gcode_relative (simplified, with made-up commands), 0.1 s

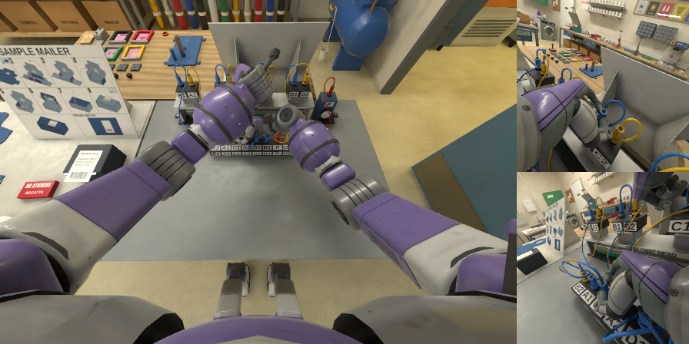R 510 88 54, -35 65 -67, 88 48 1, 6, tips 18 32 107, 18 63 107, 7 44 70, -10 40 63. L 688 4 167, 63 -42 -65, -56 -83 -2, 5, tips 19 -33 107, 19 -60 108, 7 -45 62, -10 -43 56. Base. Head 0 63. Camera 119 0 559, 45 0 -89, 0 -100 0

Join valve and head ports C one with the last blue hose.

T1 G91 G1 X-0.5 Y0.1 Z1.9 A0.0 B0.0 C0.0 S13.6
T1 M100 (thumb) -0.4 1.2 -2.4
T2 G91 G1 X0.0 Y0.0 Z0.0 A0.0 B0.0 C0.0 S10.2
T2 M100 (thumb) -1.1 2.6 0.0
T2 M100 (index) -1.4 -3.8 0.1
T2 M100 (middle) 0.0 0.3 1.3
T2 M100 (ring) 0.0 0.8 1.8
